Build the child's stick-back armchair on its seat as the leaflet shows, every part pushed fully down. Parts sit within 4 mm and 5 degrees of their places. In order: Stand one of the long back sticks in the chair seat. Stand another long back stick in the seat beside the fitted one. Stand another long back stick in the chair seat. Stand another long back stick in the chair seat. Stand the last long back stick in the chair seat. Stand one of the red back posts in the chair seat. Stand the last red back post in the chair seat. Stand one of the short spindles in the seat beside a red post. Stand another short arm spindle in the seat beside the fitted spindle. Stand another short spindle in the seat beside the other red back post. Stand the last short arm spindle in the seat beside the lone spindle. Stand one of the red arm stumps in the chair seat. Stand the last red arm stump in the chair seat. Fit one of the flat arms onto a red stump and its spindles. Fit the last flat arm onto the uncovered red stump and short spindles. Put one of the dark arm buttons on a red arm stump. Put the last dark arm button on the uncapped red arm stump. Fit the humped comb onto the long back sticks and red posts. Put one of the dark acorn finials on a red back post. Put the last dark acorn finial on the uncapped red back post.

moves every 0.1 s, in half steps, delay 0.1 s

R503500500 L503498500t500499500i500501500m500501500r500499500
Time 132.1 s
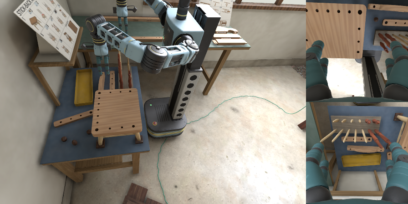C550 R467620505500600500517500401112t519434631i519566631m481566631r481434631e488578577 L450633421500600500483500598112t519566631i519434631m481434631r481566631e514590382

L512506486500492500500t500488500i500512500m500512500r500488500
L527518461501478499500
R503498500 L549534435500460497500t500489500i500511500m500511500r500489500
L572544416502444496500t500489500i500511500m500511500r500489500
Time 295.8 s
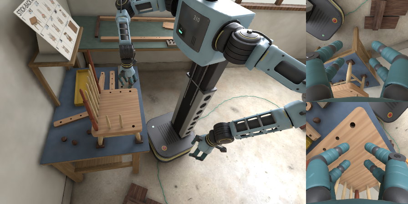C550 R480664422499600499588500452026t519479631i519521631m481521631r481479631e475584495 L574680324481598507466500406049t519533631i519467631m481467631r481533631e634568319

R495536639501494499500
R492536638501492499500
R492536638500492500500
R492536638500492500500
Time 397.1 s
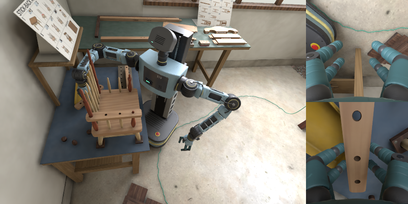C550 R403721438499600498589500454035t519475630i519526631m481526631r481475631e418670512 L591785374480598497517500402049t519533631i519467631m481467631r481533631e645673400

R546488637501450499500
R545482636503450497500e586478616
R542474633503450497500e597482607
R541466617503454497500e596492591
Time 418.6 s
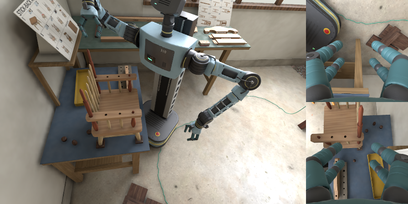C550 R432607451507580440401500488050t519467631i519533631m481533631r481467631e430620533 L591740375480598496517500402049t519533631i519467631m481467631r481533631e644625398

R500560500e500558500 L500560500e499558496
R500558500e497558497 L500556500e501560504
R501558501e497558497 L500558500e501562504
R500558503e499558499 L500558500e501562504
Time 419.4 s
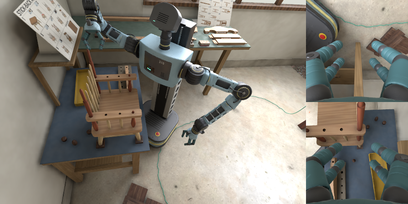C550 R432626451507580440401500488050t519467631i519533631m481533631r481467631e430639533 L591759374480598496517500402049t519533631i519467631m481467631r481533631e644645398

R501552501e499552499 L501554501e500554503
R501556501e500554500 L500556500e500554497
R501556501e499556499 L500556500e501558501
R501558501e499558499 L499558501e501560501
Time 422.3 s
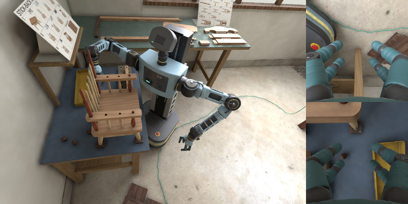C550 R423695444507592461401501485050t519467631i519533631m481533631r481467631e433669536 L591785375480598496517500402049t519533631i519467631m481467631r481533631e645673400

R445616453501494501500
R439600437499488501500
R435584418496484501500
R441564396491478503500
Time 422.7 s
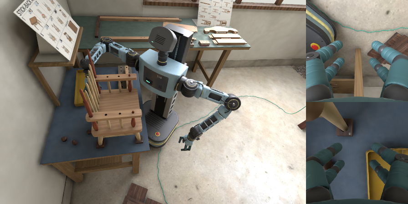C550 R414714436509592463402502480050t519467631i519533631m481533631r481467631e429668532 L591785375480598496517500402049t519533631i519467631m481467631r481533631e645673400

R452550381487474501500
R471536369485468498500
R485526364480464496500e453502379
R500516366476462492500e464502383
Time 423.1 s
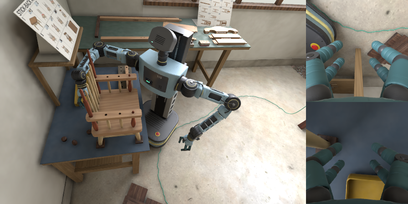C550 R407722416517590460406502465050t519467631i519533631m481533631r481467631e419668515 L591785374480598497517500402049t519533631i519467631m481467631r481533631e645673400

R510508370472462491500
R518502376469466488500
R524498379468470483500
R531490384464476479500
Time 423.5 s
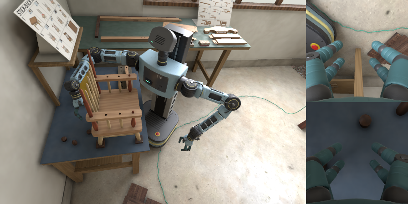C550 R409724395532582453416501446050t519467631i519533631m481533631r481467631e414670496 L591785374480598497517500402049t519533631i519467631m481467631r481533631e645673400

R534484389464482476500
R531492411467490479500
R525504436475496485500
R515510464
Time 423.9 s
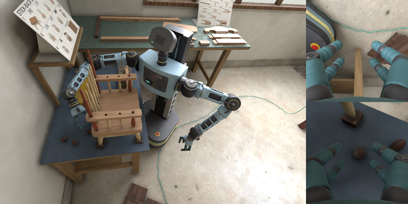C550 R415723378546569444422501437050t519467631i519533631m481533631r481467631e415675482 L591785374480598497517500402049t519533631i519467631m481467631r481533631e645673401

R509506483493500496500
R503500494
R501498499
hold
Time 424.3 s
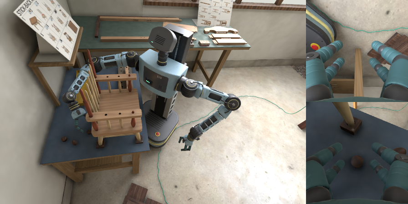C550 R416724375549565441423500437050t519467631i519533631m481533631r481467631e415677479 L591785374480598497517500402049t519533631i519467631m481467631r481533631e645673401

hold
R503518497
R507536493497500500500
R510550490
R510548490
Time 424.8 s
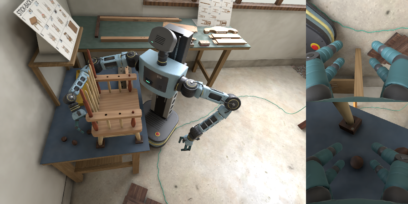C550 R417728374549564441423500437050t519467631i519533631m481533631r481467631e416679478 L591785374480598497517500402049t519533631i519467631m481467631r481533631e645673401

R509534492
hold
hold
Rt500505500i500495500m500495500r500505500
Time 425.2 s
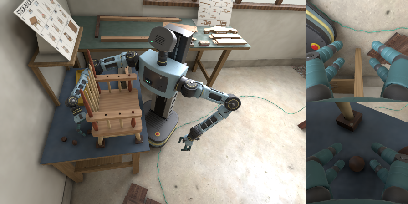C550 R418733373549564440423500437050t519467631i519533631m481533631r481467631e417682476 L591785374480598497517500402049t519533631i519467631m481467631r481533631e645673401

hold
Rt500506500i500495500m500495500r500505500
Rt500506500i500495500m500495500r500505500
Rt500506500i500495500m500495500r500505500
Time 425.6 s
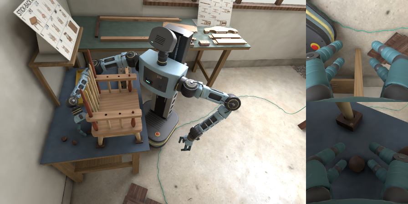C550 R418733373549564440423500437040t519472632i519528631m481529631r481472631e417682476 L591785374480598497517500402049t519533631i519467631m481467631r481533631e645673401

Rt500506500i500495500m500495500r500505500
Rt500506500i500495500m500495500r500505500
Rt500506500i500495500m500495500r500505500
Rt500506500i500495500m500495500r500505500
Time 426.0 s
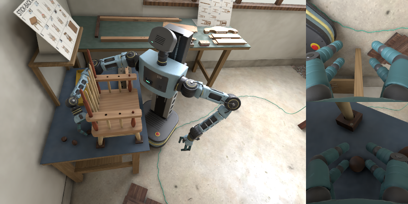C550 R418733373549564440423500437027t519480632i519523631m481523631r481477631e417682476 L591785374480598497517500402049t519533631i519467631m481467631r481533631e645673401

Rt500506500i500495500m500499500r500501500
Rt500506500i500495500m500501500
Rt500506500i500495500
Rt500506500i500495500
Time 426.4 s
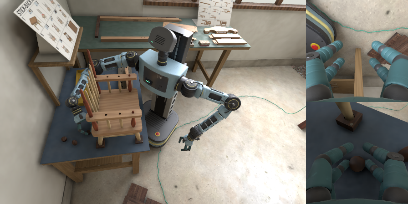C550 R418733373549564440423500437014t519487632i519517631m481523631r481478632e417682476 L591785374480598497517500402049t519533631i519467631m481467631r481533631e645673401

Rt500506500i500495500m500499500
Rt500506500i500495500
Ri500495500
Ri500495500
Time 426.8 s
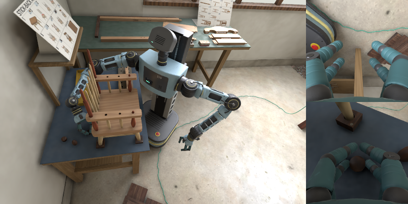C550 R418733373549564440423500437000t519495632i519511631m481523632r481478631e417682476 L591785374480598497517500402049t519533631i519467631m481467631r481533631e645673401

Ri500495500
Rt500502499m500498499r500502499
Rt500508497i500491496m500489497r500511497
Rt500505497i500495497m500493498r500506498
Rt500504498
